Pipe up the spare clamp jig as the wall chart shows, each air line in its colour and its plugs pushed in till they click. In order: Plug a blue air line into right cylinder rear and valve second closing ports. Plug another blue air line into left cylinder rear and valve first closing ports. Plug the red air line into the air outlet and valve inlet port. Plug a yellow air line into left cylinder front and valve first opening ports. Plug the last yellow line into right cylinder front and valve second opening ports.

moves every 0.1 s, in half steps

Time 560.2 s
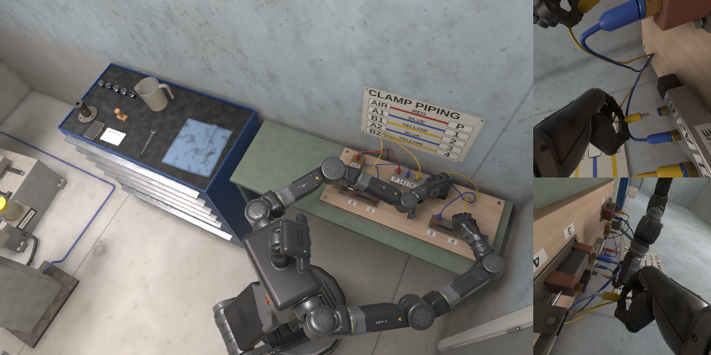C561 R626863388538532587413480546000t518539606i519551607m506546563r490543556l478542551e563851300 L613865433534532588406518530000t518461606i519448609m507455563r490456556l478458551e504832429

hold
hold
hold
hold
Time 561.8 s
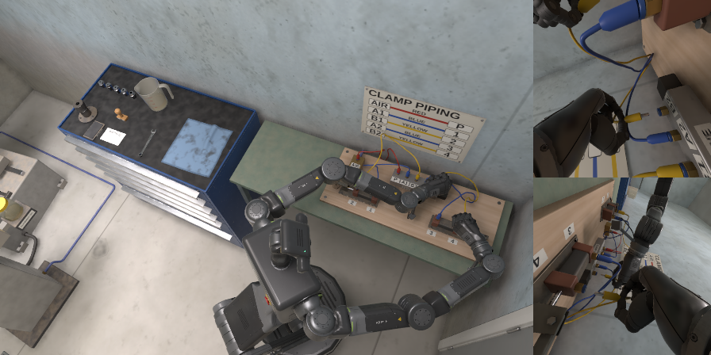C561 R626863388538532587413480546000t518539606i519551607m506546563r490543556l478542551e563851300 L613865433534532588406518530000t518461606i519448609m507455563r490456556l478458551e504832429

hold
hold
hold
hold
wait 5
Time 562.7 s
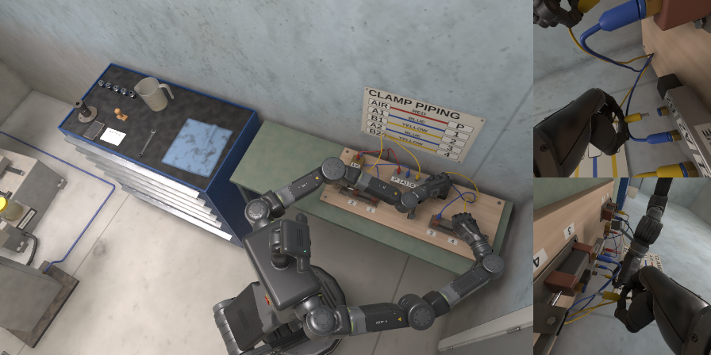C561 R626863388538532587413480546000t518539606i519551607m506546563r490543556l478542551e563851300 L613865433534532588406518530000t518461606i519448609m507455563r490456556l478458551e504832429

hold
hold
hold
hold
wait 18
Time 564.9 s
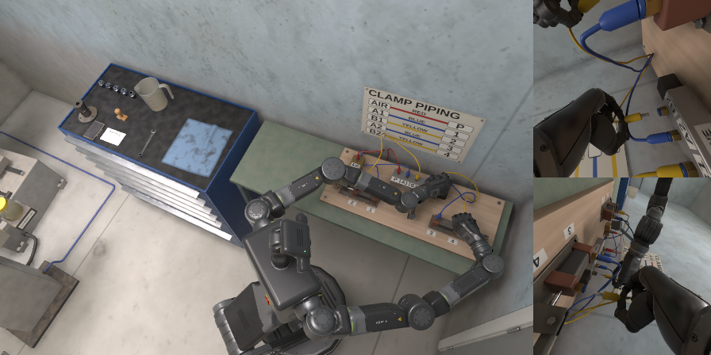C561 R626863388538532587413480546000t518539606i519551607m506546563r490543556l478542551e563851300 L613865433534532588406518530000t518461606i519448609m507455563r490456556l478458551e504832429

hold
hold
hold
hold
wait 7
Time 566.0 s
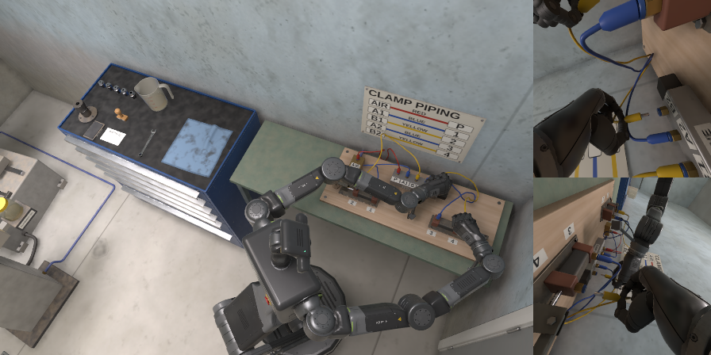C561 R626863388538532587413480546000t518539606i519551607m506546563r490543556l478542551e563851300 L613865433534532588406518530000t518461606i519448609m507455563r490456556l478458551e504832429

hold
hold
hold
hold
hold
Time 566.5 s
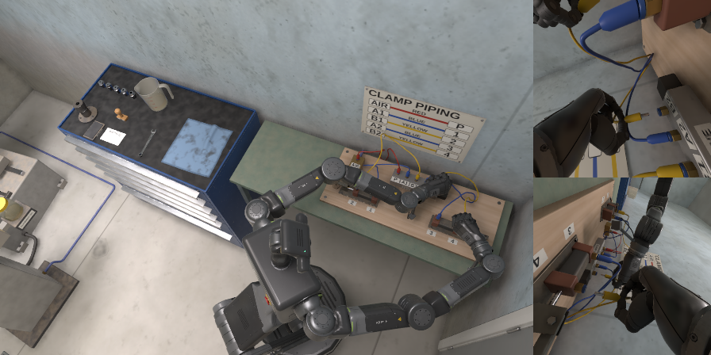C561 R626863388538532587413480546000t518539606i519551607m506546563r490543556l478542551e563851300 L613865433534532588406518530000t518461606i519448609m507455563r490456556l478458551e504832429

hold
hold
hold
hold
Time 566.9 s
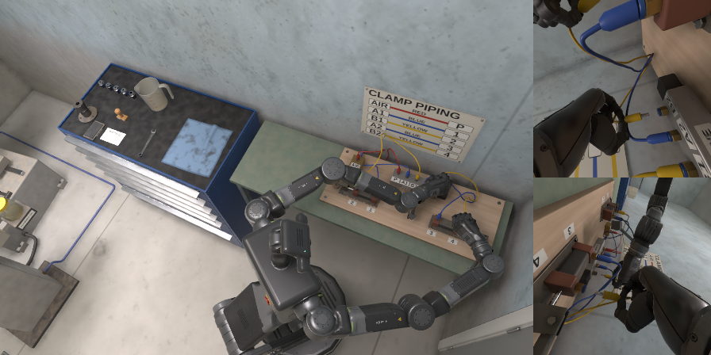C561 R626863388538532587413480546000t518539606i519551607m506546563r490543556l478542551e563851300 L613865433534532588406518530000t518461606i519448609m507455563r490456556l478458551e504832429

hold
hold
hold
hold
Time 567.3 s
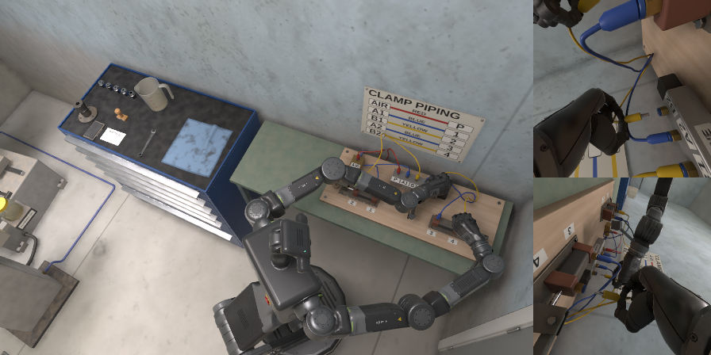C561 R626863388538532587413480546000t518539606i519551607m506546563r490543556l478542551e563851300 L613865433534532588406518530000t518461606i519448609m507455563r490456556l478458551e504832429

hold
hold
hold
hold
